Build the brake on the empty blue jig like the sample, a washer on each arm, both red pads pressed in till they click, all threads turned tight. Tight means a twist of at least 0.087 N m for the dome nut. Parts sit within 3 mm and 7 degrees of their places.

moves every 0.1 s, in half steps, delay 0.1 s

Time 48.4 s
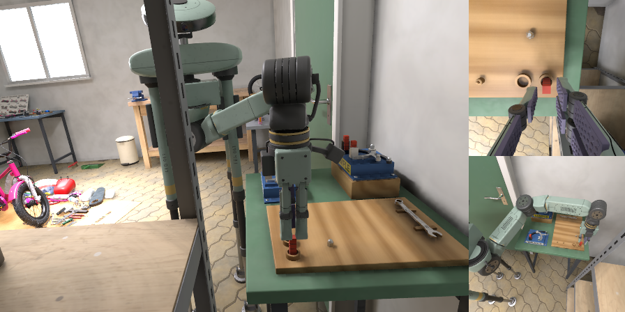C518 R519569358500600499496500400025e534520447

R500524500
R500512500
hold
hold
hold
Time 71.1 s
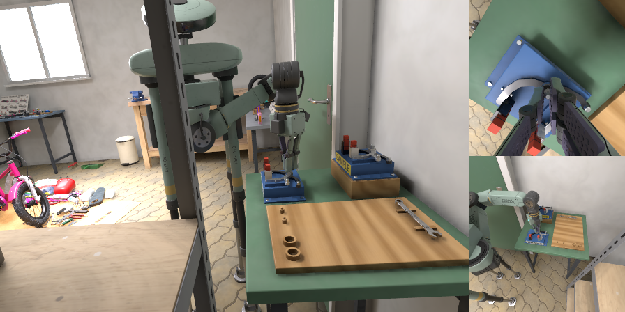C518 R532568438500600500556500417006e536522527

R502500500500606500500e515532495
R502500500498608500500e506516499
R502500500498610500500e500504502
R502500500500610500500e498496502
R502500500500610500500e500500502
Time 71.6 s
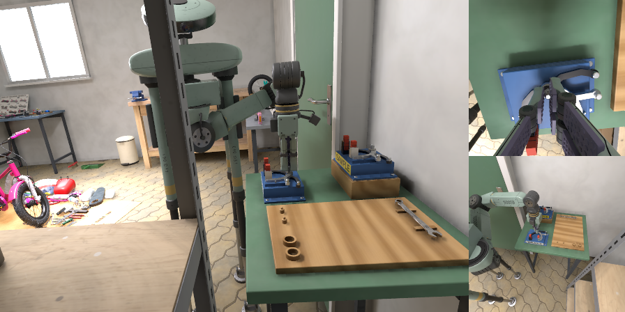C518 R532568438500600500465500406006e538526526

R502500500500610500500e498496500
R502500500500610500500e504508499
R500500500500610500500e502504500
R500500500500608500500e502502498
R500500500500608500500e500498500
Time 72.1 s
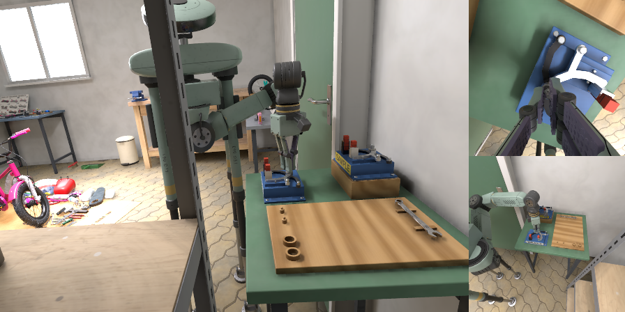C518 R532568438500600500402500480006e538526526

R500500500500610500500e500496498
R500500500500610500500e500500502
R500500500500610500500e498494500
R500500500500604500500e502504500
R500500500500578500500
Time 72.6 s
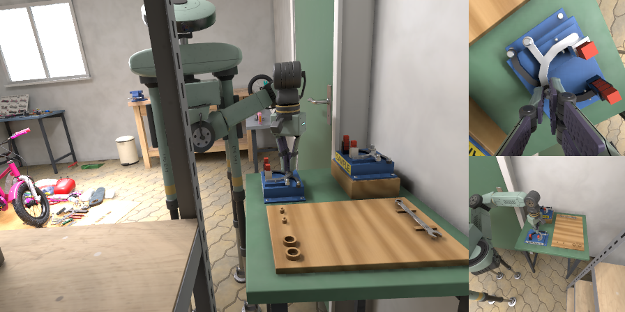C518 R532568437500600501431499572006e538526525

R500500500500552500500e500502502
R500500500500538500500e493484506
R500500500500534500500
R500500500500536500500
R500500500500542500500e502506502
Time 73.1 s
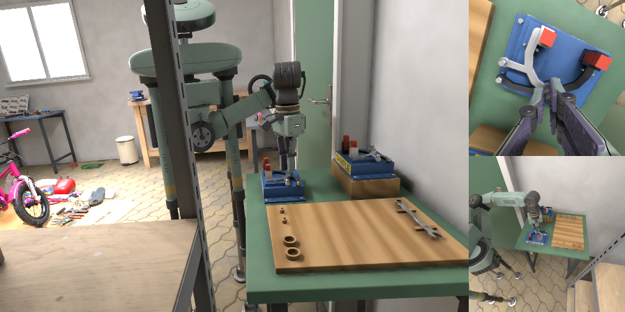C518 R532568437500600501470499595006e539527525

R500500500500566500500e497494503
R500500500500592500500e495488503
R500500500500606500500e500500502
R500500500500610500500e498496502
R500500500500608500500e503508497
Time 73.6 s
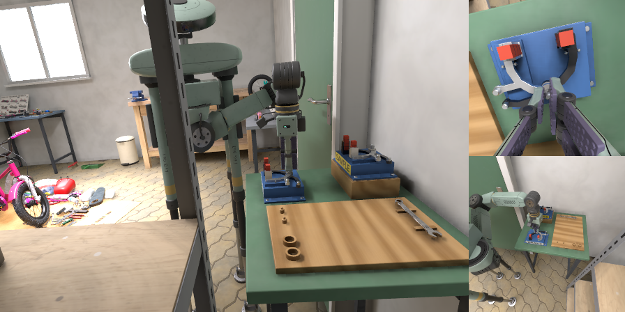C518 R532568437500600501543499590006e538526525

R500500502500608500500e500504502
R500500502500610500500e504512501
R500500502500604500500
R500500500500564500500
R500500500500524500500
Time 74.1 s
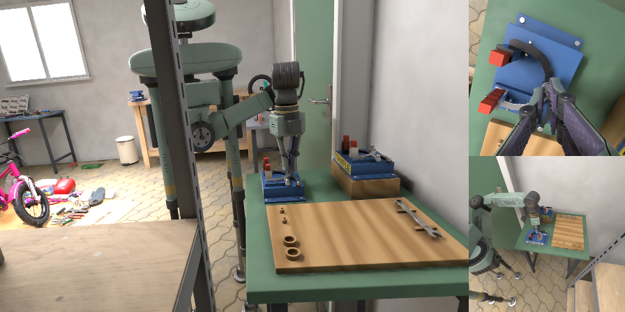C518 R532568438500600500598500518006e540531524

hold
hold
R500500500500500500512
hold
R500500500
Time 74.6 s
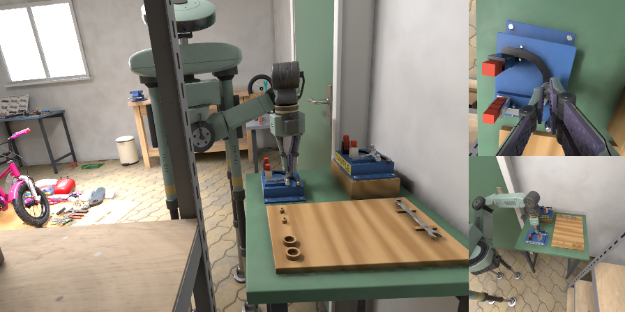C518 R532568438500600500599500514010e540531524

hold
R500500500500492500500
R500500500500454500500e489474506
R500500500500414500500
R502498500500394500500
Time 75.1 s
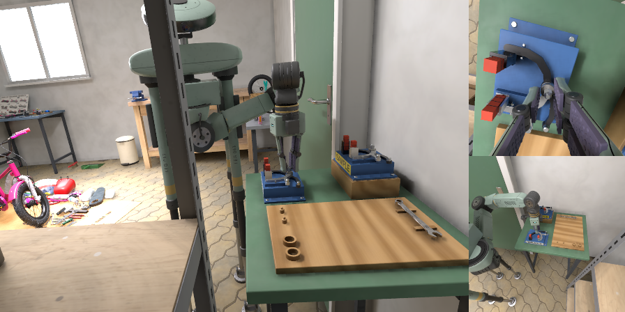C518 R532569438500600501594500535018e538526525

R502498500500390500500e474446512
R502500500500392500500e485470507
R502500500500392500500e495490503
R502500500498392500500e499502504
R500500500500392500500e502504502
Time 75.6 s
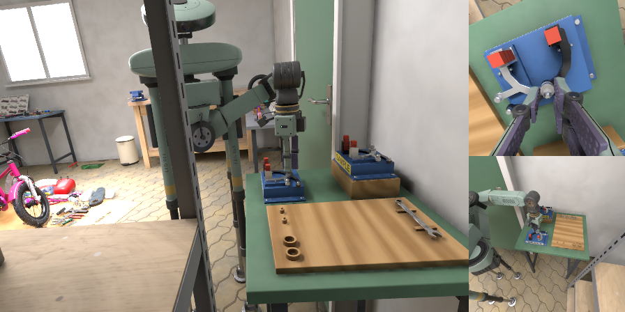C518 R532568437500600501520499598018e535519527

R500500500500392500500e500500500
R500500500500390500500e502504500
R500500502500392500500e498500502
R500500502500390500500e498500502
R502500502500390500500e500502502
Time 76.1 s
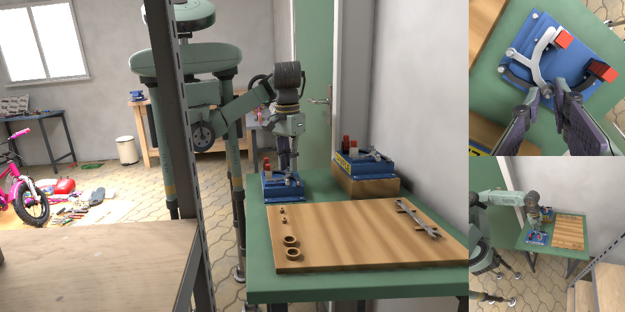C518 R532568438500600500428500570018e535520527

R500500500500392500500e498498502
R500500500500390500500e500502502
R500500502500390500500e498500502
R500500502500392500500e498500502
R498500502500388500500e500502502
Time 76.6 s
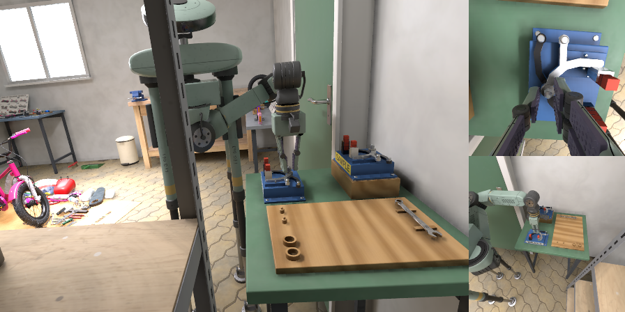C518 R533568438500600500403500477018e535520527

R498500500500390500500e498498502
R500500500500392500500e500502502
R498500500500392500500e498498502
R498500500498390500500e498500502
R498500500500392500500e502502500
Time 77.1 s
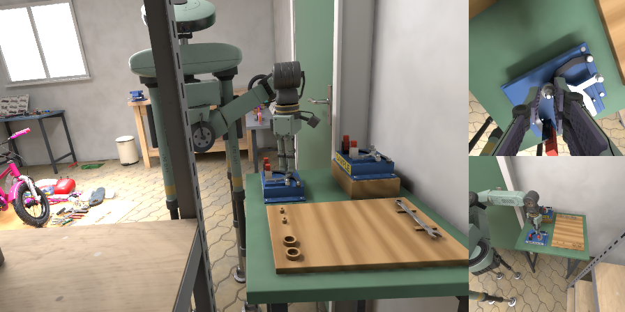C518 R532568438500600500468500405018e534519528

R500500500500392502500e502504500
R500500498500392502500e503504497
R500500498500398500500e502502500
R500500498500436500500
R500500500500476500500e500502500
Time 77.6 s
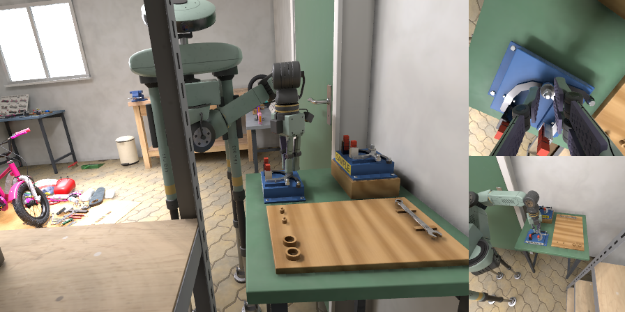C518 R532568438500600500558500419018e535520528

hold
hold
R500500500500500500482
hold
hold
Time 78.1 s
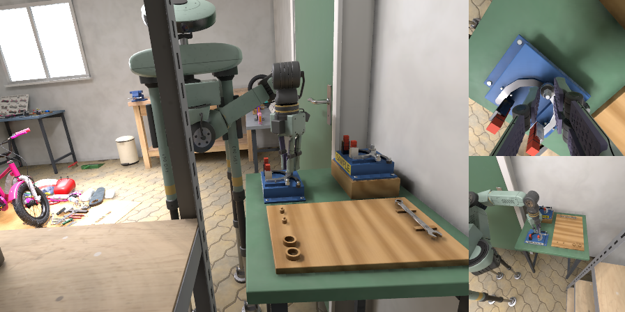C518 R532568438500600500562500422013e535520528

hold
hold
hold
hold
hold
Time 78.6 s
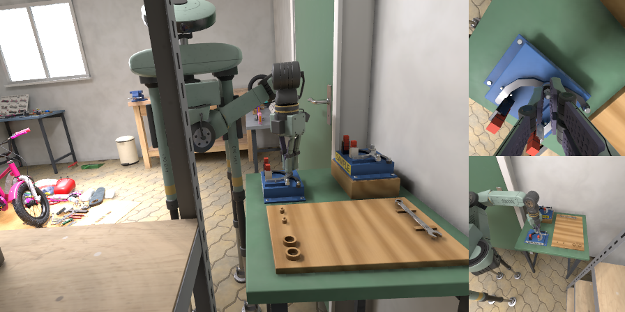C518 R532569438500600500562500421007e535520528

R500500500500508500500
R500500500500546500500
R500500500500586498500
R502500502500604498500e512526497
R502500502500608500500e504510499
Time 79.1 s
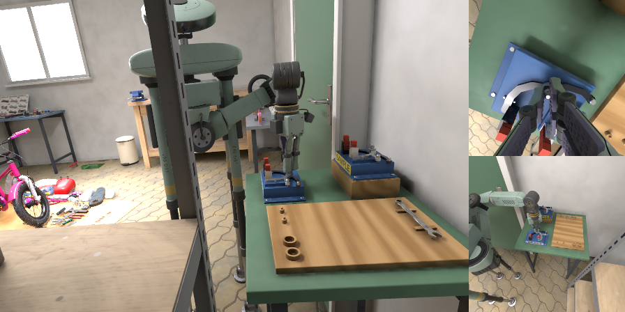C518 R532569438500600500524500403006e538526526

R502500500500608500500e499498504
R502500500500610500500e504508499
R502500500500610500500e503506497
R502500500500610500500e500498498
R502500500500610500500e500500500
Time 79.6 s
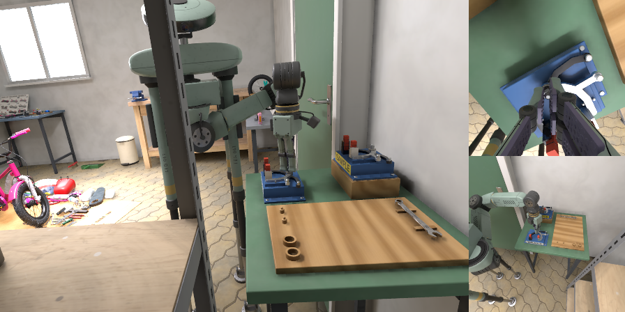C518 R532569438500600500432500427006e538526526

R502500500500610500500e498494500
R500500500500610500500e500498500
R500500500500610500500e500498500
R500500500500610500500e498494500
R500500500500608500500e502502498
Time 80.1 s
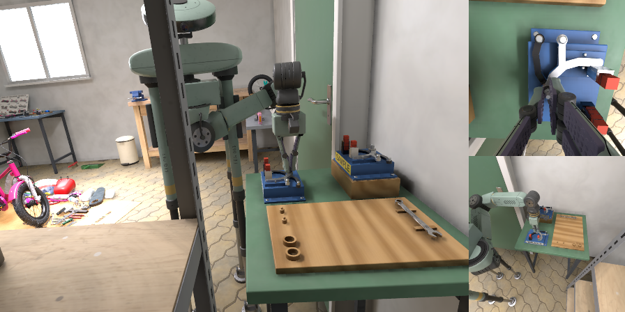C518 R532569438500600500404500529006e538525526

R500500500500608500500e502504498
R500500500500610500500e503506497
R500500500500610500500e498494500
R500500500500610500500e500498500
R500500500500610500500e500498498
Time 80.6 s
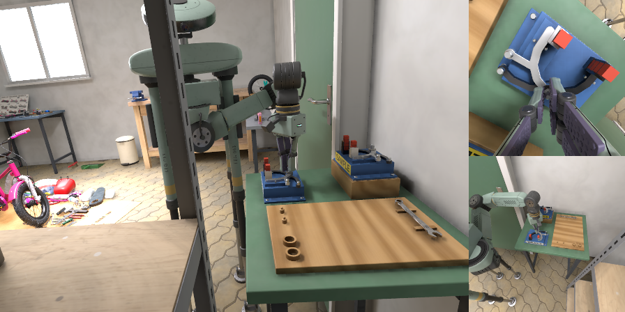C518 R532569437500600501474499597006e538526525

R500500500500608500500e502504500
R500500500500610500500e502504500
R500500500500608500500e498498502
R500500500498608500500e498500502
R500500502498608498500e497498503
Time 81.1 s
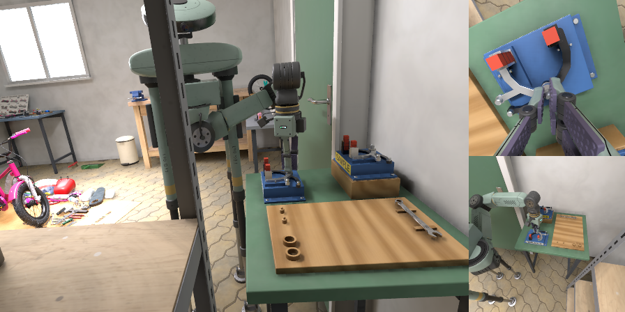C518 R532569437500600501560500580006e538526525

R500500502500610498500e502508502
R500500502500602498500
R500500500500566500500
R500500500500522500500
hold
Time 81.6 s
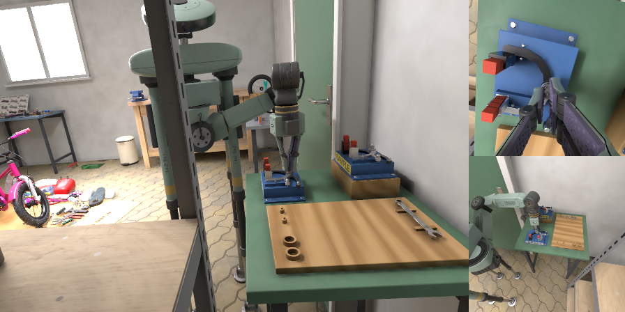C518 R532569438500600500599500514006e540531525

R500500500500500500500
R500500500500500500512
hold
hold
hold
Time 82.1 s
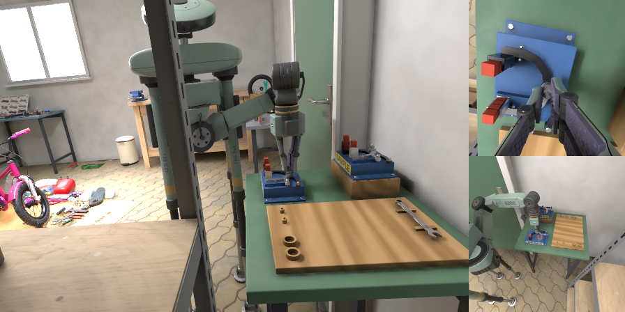C518 R532569438500600500599500514018e540531525

R500500500500492500500
R500500500500456500500
R502498500500416500500e480454512
R502498500500396500500
R502500500500390500500
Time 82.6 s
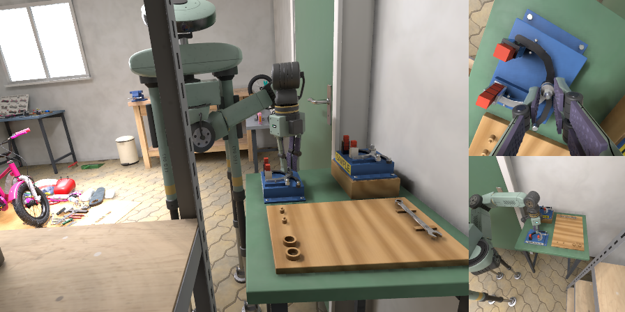C518 R532568438500600500580500560018e537523526

R500500498500390500500e490478502
R502500500500390500500e500500500
R502500500500390500500e500500500
R502500500500390500500e498496500
R500500500500388500500e495490503
